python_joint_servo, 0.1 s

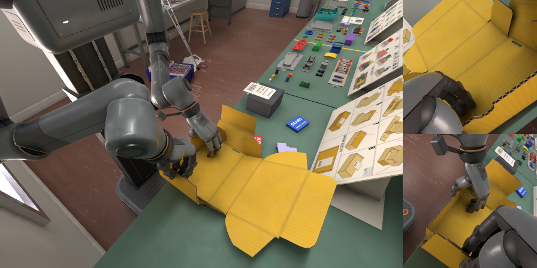R joints 10 27 -27 117 48 -93 -45, 436 -120 935, 0 -22 -97, 2 97 -22, 1, tips 16 36 122, 24 54 125, 6 54 124, -13 53 122. L joints -15 13 -47 105 -27 -60 51, 391 52 820, -3 -1 -100, -100 1 3, 50, tips 17 -12 123, 26 -79 124, 6 -79 124, -15 -75 121. Torso joints 787. Base. Camera 664 -266 1347, -45 51 -73, 80 60 -6
right.servo_j([0.172, 0.474, -0.479, 2.035, 0.843, -1.621, -0.788])
right.gripper.move(0.001)
right.move_thumb(0.016, 0.036, 0.122)
right.move_index(0.024, 0.054, 0.125)
right.move_middle(0.006, 0.054, 0.124)
right.move_ring(-0.013, 0.053, 0.122)
left.servo_j([-0.258, 0.235, -0.812, 1.827, -0.475, -1.049, 0.898])
left.gripper.move(0.050)
left.move_thumb(0.017, -0.012, 0.123)
left.move_index(0.026, -0.079, 0.124)
left.move_middle(0.006, -0.079, 0.124)
left.move_ring(-0.015, -0.075, 0.121)
torso.move(0.787)
base.move(0.000, 0.000, 0.000)

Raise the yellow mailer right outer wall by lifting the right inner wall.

right.servo_j([0.193, 0.471, -0.471, 2.051, 0.855, -1.651, -0.763])
right.gripper.move(0.004)
right.move_thumb(0.016, 0.036, 0.121)
right.move_index(0.024, 0.056, 0.125)
right.move_middle(0.006, 0.056, 0.124)
right.move_ring(-0.013, 0.055, 0.122)
left.servo_j([-0.246, 0.229, -0.809, 1.804, -0.449, -1.062, 0.887])
left.move_thumb(0.017, -0.014, 0.124)
left.move_index(0.027, -0.080, 0.125)
left.move_middle(0.006, -0.080, 0.124)
left.move_ring(-0.016, -0.075, 0.121)
